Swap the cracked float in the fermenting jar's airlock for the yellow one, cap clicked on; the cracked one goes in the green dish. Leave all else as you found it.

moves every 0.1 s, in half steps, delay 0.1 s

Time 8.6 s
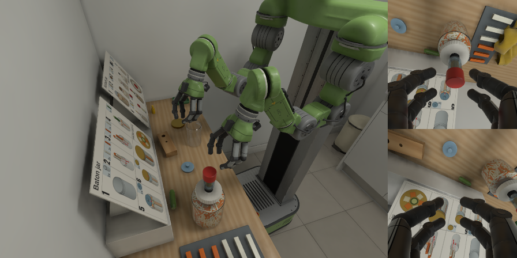C541 R490623401470590470571500430024t518480647i518520646m482520647r482480647e548620459 L518628351464591481547500412050t518533647i518467647m482467647r482533647e592623389

L476536483
L490526493t500497500i500503500m500503500r500497500
L496514499t500491500i500508500m500509500r500492500
L499506502t500488500i500512500m500513500r500488500
Lt500487500i500512500m500513500r500488500
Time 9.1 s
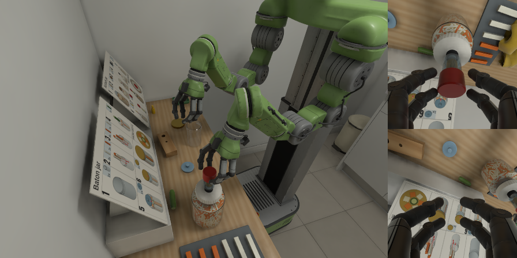C541 R491622401470590470571500430024t518480647i518520646m482520647r482480647e548620459 L513636347464591481547500412039t518527647i518472647m482472647r482528647e590625388

Lt500488500i500512500m500512500r500488500
Lt500499499i500501499m500504498r500498499
Lt500491496i500513495m500517494r500486495
Lt500483491i500525488m500528486r500474488
Lt500477489i500531485m500535483r500467484
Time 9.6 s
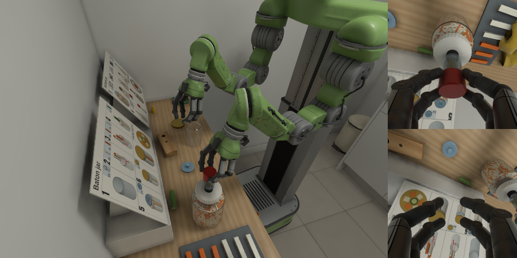C541 R491622401470590470571500430024t518480647i518520646m482520647r482480647e548620459 L513636347464591481547500412024t519520647i518479646m482478647r482522647e590626388

hold
Lt499479491
hold
Lr500469486
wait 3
L499498502
hold
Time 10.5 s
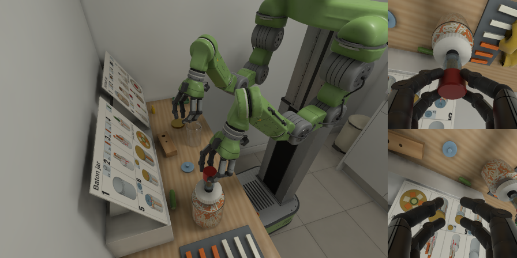C541 R491622401470590470571500430024t518480647i518520646m482520647r482480647e548620459 L513636347464591481547500412022t519518646i518480646m482479647r482521646e590626388

hold
hold
L501494502
L501490502
L501486502
L501484502
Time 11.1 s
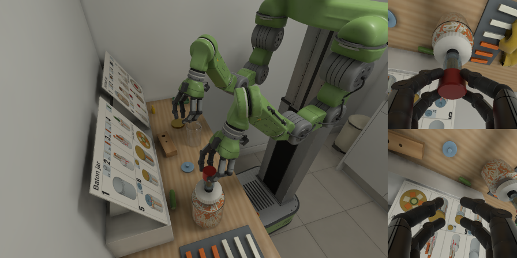C541 R491622401470590470571500430024t518480647i518520646m482520647r482480647e548620459 L513635347464591481547500412022t519518646i518480646m482479647r482521646e589625388

L501484502
L503486503
L503488503
L501488502
L501490502
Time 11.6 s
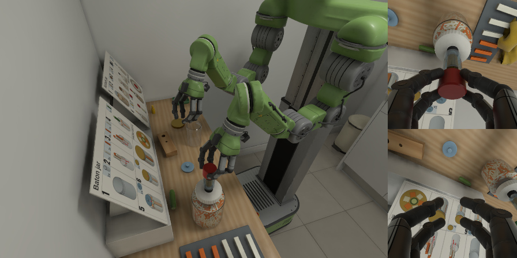C541 R491622401470590470571500430024t518480647i518520646m482520647r482480647e548620459 L513632347464591481547500412022t519518646i518480646m482479647r482521646e589622388

hold
hold
hold
L502480501500496500500
L504462499500492500500
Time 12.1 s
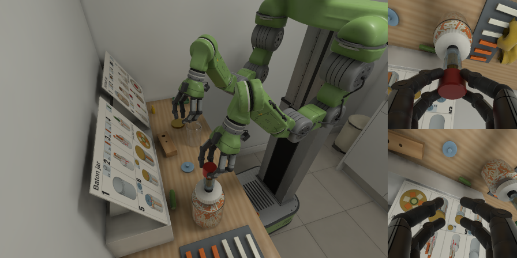C541 R491622401470591470571500430024t518480647i518520646m482520647r482480647e548620459 L513630347464591480548500412022t519518646i518480646m482479647r482521646e588621388

L514460487500488500500
R504498501 L529470471500486500500
R511498484500496500500 L546482449499484502500
R521498462498492501500e504494485 L560494430500482500500
R533496437497488503500e512490474 L566500421500480500500
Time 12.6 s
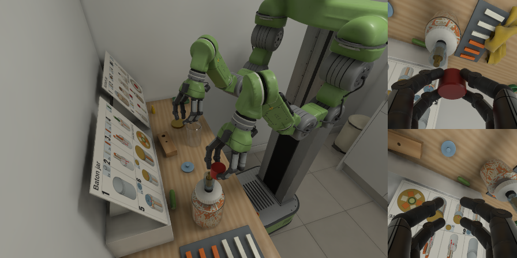C541 R492622397471590468573500432024t518480647i518520646m482520647r482480647e549619457 L522623337467591476559500419022t519518646i518480646m482479647r482521646e591617384

R543496417497486503500e512490464 L569500418500478500500
R549496408495484503500e515490456 L569500418500478500500
R550494404495482503500 L567498419498478499500
R548494404495480503500 L563498424498480499500
R548494404495480503500 L559498432498482499500
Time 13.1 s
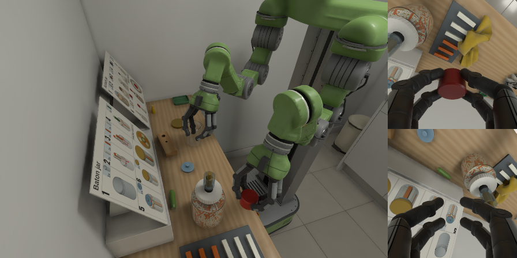C541 R503622375473589463582500442024t518480647i518520647m482520647r482480647e552616448 L538624316471591471572501431022t519518646i518480646m482479647r482521646e596617377

R547496407493482504500 L548498447498484499500
R545496415493484504500 L533498466498488499500
R538496434495486503500 L517496484
R525494455496490501500 L507496498
R514496481
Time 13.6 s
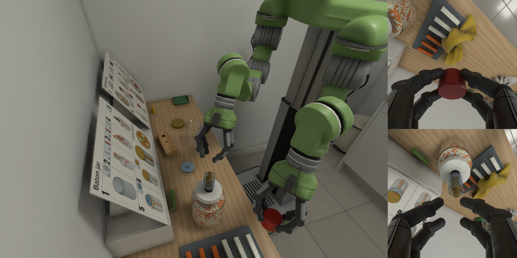C541 R514621351478587456589500455024t518480647i518520647m482520647r482480647e556611435 L547624305474591468579500439022t519518646i518480646m482479647r482521646e599617372

Lt499480491i501531485m501534483r501469486
R501498504
hold
R499500502t500501500
R497506495t500505498i500494498m500494498r500506498 Li501531485m501533484r501469486
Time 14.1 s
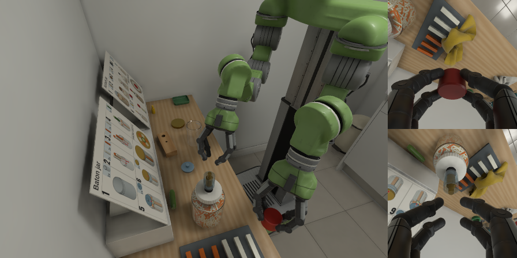C541 R514621351478587455590500456024t518480647i518520647m482520647r482480647e556611435 L547624305474591467579500439022t519518646i518480646m482479646r482521646e599617372

R495514490t500502500i500498500m500498500r500502500
R493518488t500504499i500495499m500494499r500506499
R493518488t500499501i500502501m500501501r500499501
R493520488 Li501531485m501534483r501469486
R493520488i500502501
